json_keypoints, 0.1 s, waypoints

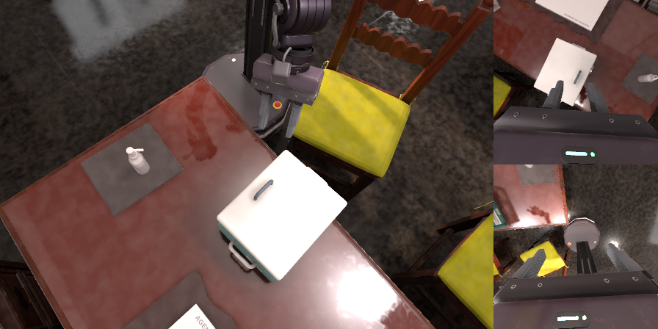R 372 57 557, 0 0 -100, 0 -100 0, 110. L 439 593 449, 36 30 -89, 46 -88 -11, 43. Camera 684 770 997, -26 -26 -93, -77 64 3
{"right": {"points": [371.9, 56.9, 677.4, 371.7, 121.7, 557.2, 371.7, -8.3, 557.5]}, "left": {"points": [396.6, 557.0, 555.7, 453.8, 565.3, 445.9, 425.2, 620.4, 453.0]}}

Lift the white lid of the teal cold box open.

{"right": {"points": [372.0, 57.2, 677.0, 371.8, 122.0, 556.9, 371.9, -8.0, 557.1]}, "left": {"points": [400.9, 568.1, 539.1, 454.8, 579.2, 428.4, 447.3, 635.4, 446.4]}}
